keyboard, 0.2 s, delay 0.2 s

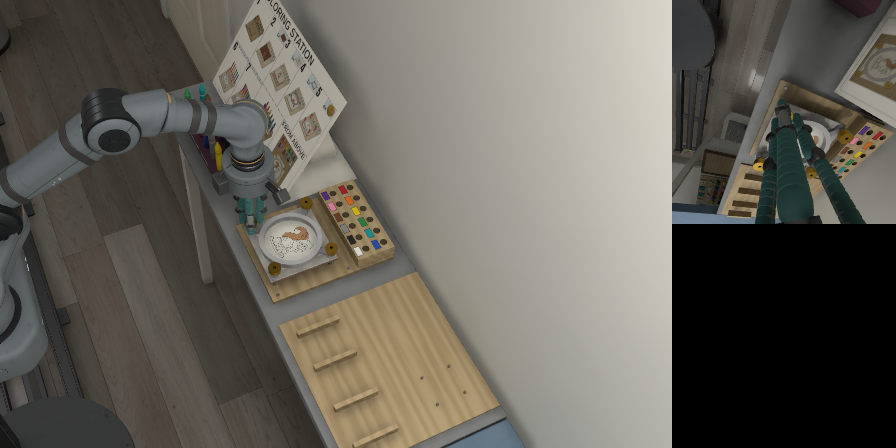R -122 1378 1010, -1 100 0, -3 0 100, 24. Base. Camera 2295, 3 81 59, 100 -4 0

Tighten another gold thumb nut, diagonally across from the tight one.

> d1 q13 z15
